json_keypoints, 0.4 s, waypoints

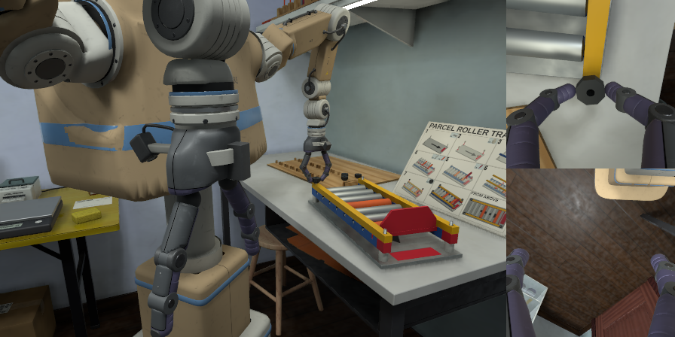R 270 -276 245, 0 0 -100, 0 100 0, 126, tips 0 -74 146, 0 74 147. L 75 584 99, 1 -1 -100, -66 -75 0, 30, tips 0 23 146, 0 -23 146. Base. Camera 455 -520 428, -48 84 -24, 87 49 -3
{"right": {"points": [269.8, -276.5, 365.2, 269.6, -349.3, 245.1, 269.8, -203.2, 245.3], "thumb": [0.0, -74.4, 146.1], "index": [0.0, 73.7, 146.7]}, "left": {"points": [73.8, 585.2, 219.4, 58.5, 565.6, 99.4, 91.3, 603.2, 99.4], "thumb": [0.0, 23.0, 145.8], "index": [0.0, -23.5, 146.3]}, "base": [0.0, 0.0, 0.000]}

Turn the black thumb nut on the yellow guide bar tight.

{"right": {"points": [269.7, -275.7, 365.3, 269.7, -348.9, 245.4, 269.8, -202.8, 245.2], "index": [0.0, 73.6, 146.8]}, "left": {"points": [73.8, 584.9, 218.9, 62.0, 574.3, 98.9, 86.7, 593.2, 98.9], "thumb": [0.0, 20.5, 145.9], "index": [0.0, -21.8, 146.3]}, "base": [0.1, -1.1, 0.000]}
